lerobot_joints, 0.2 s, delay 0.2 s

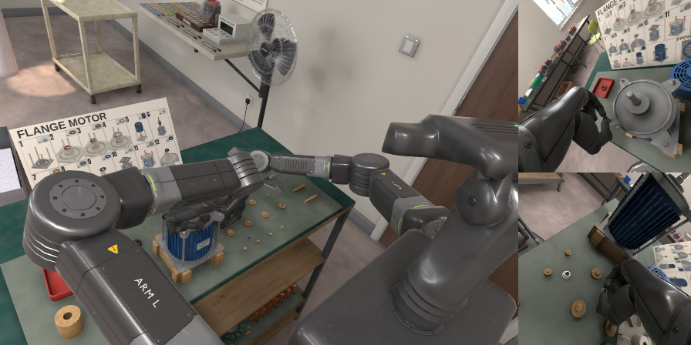R joints 73 37 -90 69 117 -60 -74, 511 -160 869, 0 0 -100, -4 100 0, 2, tips 18 34 107, 18 60 108, 6 43 74, -10 40 66, -21 39 60. L joints 108 14 -104 107 78 -103 135, 431 51 1058, 0 0 -100, -70 -72 0, 0, tips 17 -35 106, 19 -56 107, 6 -43 68, -10 -41 61, -21 -40 55. Torso joints 348. Base. Camera -4 337 1664, 52 -59 -62, -64 -75 17
{"right_j1.pos": 72.9, "right_j2.pos": 37.3, "right_j3.pos": -90.0, "right_j4.pos": 69.2, "right_j5.pos": 117.0, "right_j6.pos": -59.6, "right_j7.pos": -73.6, "right_grip.pos": 2, "right_thumb_x.pos": 17.5, "right_thumb_y.pos": 34.3, "right_thumb_z.pos": 106.6, "right_index_x.pos": 18.1, "right_index_y.pos": 59.7, "right_index_z.pos": 107.8, "right_middle_x.pos": 6.3, "right_middle_y.pos": 43.4, "right_middle_z.pos": 74.3, "right_ring_x.pos": -9.7, "right_ring_y.pos": 40.3, "right_ring_z.pos": 66.0, "right_little_x.pos": -21.5, "right_little_y.pos": 39.0, "right_little_z.pos": 59.8, "left_j1.pos": 108.0, "left_j2.pos": 13.7, "left_j3.pos": -104.0, "left_j4.pos": 106.7, "left_j5.pos": 77.9, "left_j6.pos": -103.0, "left_j7.pos": 135.2, "left_grip.pos": 0, "left_thumb_x.pos": 17.1, "left_thumb_y.pos": -34.9, "left_thumb_z.pos": 105.8, "left_index_x.pos": 18.6, "left_index_y.pos": -56.0, "left_index_z.pos": 107.4, "left_middle_x.pos": 6.3, "left_middle_y.pos": -43.4, "left_middle_z.pos": 68.4, "left_ring_x.pos": -9.6, "left_ring_y.pos": -41.0, "left_ring_z.pos": 61.2, "left_little_x.pos": -21.0, "left_little_y.pos": -40.0, "left_little_z.pos": 55.4, "t1.pos": 348.2, "forward.pos": 0.0, "left.pos": 0.0, "turn_left.pos": 0.0}

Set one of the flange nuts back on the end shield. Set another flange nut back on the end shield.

{"right_j1.pos": 73.1, "right_j2.pos": 37.4, "right_j3.pos": -90.0, "right_j4.pos": 69.4, "right_j5.pos": 116.9, "right_j6.pos": -59.6, "right_j7.pos": -73.4, "right_grip.pos": 0, "right_thumb_x.pos": 17.5, "right_thumb_y.pos": 34.8, "right_thumb_z.pos": 104.9, "right_index_x.pos": 18.3, "right_index_y.pos": 55.9, "right_index_z.pos": 106.4, "right_middle_x.pos": 6.3, "right_middle_y.pos": 43.4, "right_middle_z.pos": 72.3, "right_ring_x.pos": -9.7, "right_ring_y.pos": 40.3, "right_ring_z.pos": 64.0, "right_little_x.pos": -21.5, "right_little_y.pos": 39.0, "right_little_z.pos": 57.8, "left_j1.pos": 108.0, "left_j2.pos": 13.7, "left_j3.pos": -104.0, "left_j4.pos": 106.8, "left_j5.pos": 78.0, "left_j6.pos": -103.1, "left_j7.pos": 135.2, "left_grip.pos": 0, "left_thumb_x.pos": 17.2, "left_thumb_y.pos": -36.9, "left_thumb_z.pos": 104.8, "left_index_x.pos": 18.6, "left_index_y.pos": -54.0, "left_index_z.pos": 106.3, "left_middle_x.pos": 6.2, "left_middle_y.pos": -43.4, "left_middle_z.pos": 68.8, "left_ring_x.pos": -9.7, "left_ring_y.pos": -41.2, "left_ring_z.pos": 61.0, "left_little_x.pos": -20.6, "left_little_y.pos": -40.0, "left_little_z.pos": 55.4, "t1.pos": 348.2, "forward.pos": 0.0, "left.pos": 0.1, "turn_left.pos": 0.0}
